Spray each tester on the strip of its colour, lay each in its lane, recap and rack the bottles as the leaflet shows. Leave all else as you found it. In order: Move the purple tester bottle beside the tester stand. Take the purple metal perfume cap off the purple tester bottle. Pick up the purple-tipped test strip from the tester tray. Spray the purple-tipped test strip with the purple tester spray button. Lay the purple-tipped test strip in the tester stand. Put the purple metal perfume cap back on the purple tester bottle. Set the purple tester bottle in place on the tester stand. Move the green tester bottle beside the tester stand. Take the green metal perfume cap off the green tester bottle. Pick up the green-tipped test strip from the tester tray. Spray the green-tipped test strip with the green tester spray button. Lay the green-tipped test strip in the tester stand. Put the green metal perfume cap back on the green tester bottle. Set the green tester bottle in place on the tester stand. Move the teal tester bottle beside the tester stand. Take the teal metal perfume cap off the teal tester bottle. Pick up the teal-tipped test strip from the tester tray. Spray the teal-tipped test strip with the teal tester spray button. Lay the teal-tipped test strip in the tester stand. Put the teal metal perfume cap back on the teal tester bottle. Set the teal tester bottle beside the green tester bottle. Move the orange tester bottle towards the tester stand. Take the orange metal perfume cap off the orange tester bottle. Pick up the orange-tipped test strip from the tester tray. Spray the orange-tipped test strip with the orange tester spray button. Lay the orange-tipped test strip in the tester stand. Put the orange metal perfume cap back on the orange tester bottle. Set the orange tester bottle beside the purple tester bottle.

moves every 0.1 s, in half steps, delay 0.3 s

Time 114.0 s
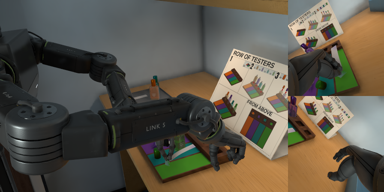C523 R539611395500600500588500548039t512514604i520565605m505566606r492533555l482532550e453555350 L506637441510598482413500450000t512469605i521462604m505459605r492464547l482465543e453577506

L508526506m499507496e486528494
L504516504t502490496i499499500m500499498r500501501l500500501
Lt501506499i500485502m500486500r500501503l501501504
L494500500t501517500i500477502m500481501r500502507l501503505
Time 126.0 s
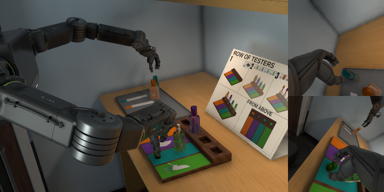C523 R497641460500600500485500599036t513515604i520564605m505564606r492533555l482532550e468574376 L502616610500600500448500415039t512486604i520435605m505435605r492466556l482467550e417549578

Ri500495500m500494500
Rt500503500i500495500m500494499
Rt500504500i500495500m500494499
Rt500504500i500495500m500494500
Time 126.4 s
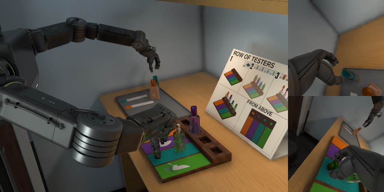C523 R497642460500600501484500599024t513520604i520557605m505556606r492533555l482532550e468574376 L502616610500600500448500415039t512486604i520435605m505435605r492466556l482467550e417549578

Rt500501500i500499500m500499500
R497496497t500507499i499497499m500498499
R497488497t501513496i499495498m500496497r500500498l500501498
R497476497t501516495i499493497m499494496l501500498
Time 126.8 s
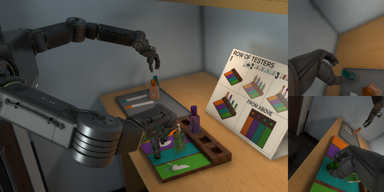C523 R497642460500600501484499599018t513521605i520553606m505551606r492533555l482532550e468574376 L502616610500600500448500415039t512486604i520435605m505435605r492466556l482467550e417549578

R499466499r500500497l501500498
R499464499t501515496i499491497m500492497l501500498
R499474499r500500498
Rt501510498i499493499m500494499r500500498l500500498
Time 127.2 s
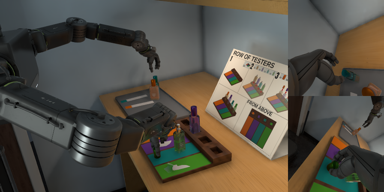C523 R497640460500600500484500599016t513524604i520553605m505551605r492533553l482533548e468573375 L502616610500600500448500415039t512486604i520435605m505435605r492466556l482467550e417549578

Rr500500498l500500498
Rt501511497r500500498
Ri498494498r500501498l500501498
hold
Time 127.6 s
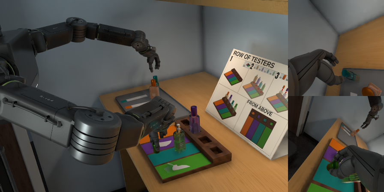C523 R497636460500600501484499599016t513523604i521552606m505551605r492533551l482533546e468571375 L502616610500600500448500415039t512486604i520435605m505435605r492466556l482467550e417549578

R499492499
R499478499
R499452499r500501499l500501499
R499422499e507460490
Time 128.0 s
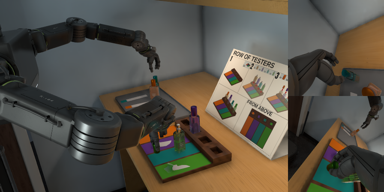C523 R497636460500600501484499599016t513523604i520552606m505551606r492534549l482534544e468571375 L502616610500600500448500415039t512486604i520435605m505435605r492466556l482467550e417549578

R500400500
R508392503
R527410508t501514496i499493498m500494497r499501499
R550438516t501515496i499492498m500493497
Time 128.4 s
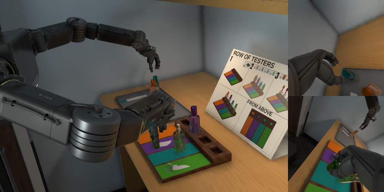C523 R497627460500600501484500599016t513523604i520552606m505551606r492535548l482535543e469566373 L502616610500600500448500415039t512486604i520435605m505435605r492466556l482467550e417549578

R574470524t501514496m500494497
R589490529501500499500t501512497i499493498
R582502527t501514496e524502570
R563504521t501515496i498492497m500493497e516500556
